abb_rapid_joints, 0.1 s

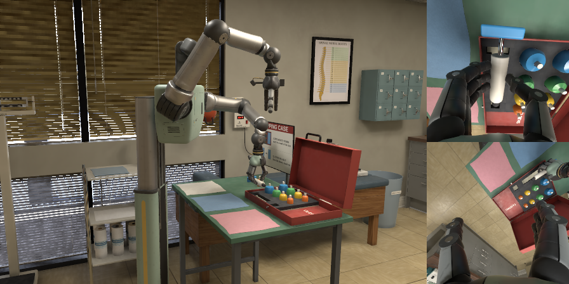R joints 148 11 -120 95 -70 55 78, 483 -50 533, 0 0 -100, 0 100 0, 126, tips 0 -75 145, 23 74 147, 0 74 147, -23 74 147. L joints 82 52 -105 118 -73 -15 4, 416 249 114, 0 0 -100, 86 51 0, 24, tips 0 22 145, 23 -20 147, 0 -20 147, -23 -20 146. Torso joints 837. Base. Camera 504 -1680 631, -17 97 -15, 99 17 0
T_ROB_R: MoveAbsJ [148.5,10.8,-120.5,94.5,-70.2,55.5,77.6], vmax, fine, tool0;
T_ROB_R: g_MoveTo 126.1;
T_ROB_R: Set_thumb [0.0,-75.3,145.1];
T_ROB_R: Set_index [23.0,73.6,146.7];
T_ROB_R: Set_middle [0.0,73.6,146.7];
T_ROB_R: Set_ring [-23.0,73.6,146.7];
T_ROB_L: MoveAbsJ [82.1,52.5,-105.3,118.1,-72.9,-14.8,4.5], vmax, fine, tool0;
T_ROB_L: g_MoveTo 23.5;
T_ROB_L: Set_thumb [0.0,21.7,145.0];
T_ROB_L: Set_index [23.0,-19.6,146.6];
T_ROB_L: Set_middle [0.0,-19.5,146.9];
T_ROB_L: Set_ring [-23.0,-19.6,146.4];
Set_torso [837.5];
Set_base [0.0,0.0,0.0];

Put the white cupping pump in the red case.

T_ROB_R: MoveAbsJ [148.5,10.8,-120.4,94.6,-70.2,55.5,77.7], vmax, fine, tool0;
T_ROB_L: MoveAbsJ [80.6,48.4,-105.0,115.1,-72.3,-15.5,6.5], vmax, fine, tool0;
T_ROB_L: g_MoveTo 8.9;
T_ROB_L: Set_thumb [0.0,6.2,139.8];
T_ROB_L: Set_index [23.0,-11.3,144.0];
T_ROB_L: Set_middle [0.0,-10.6,144.5];
T_ROB_L: Set_ring [-23.0,-11.9,143.8];
Set_base [-0.2,0.0,0.0];
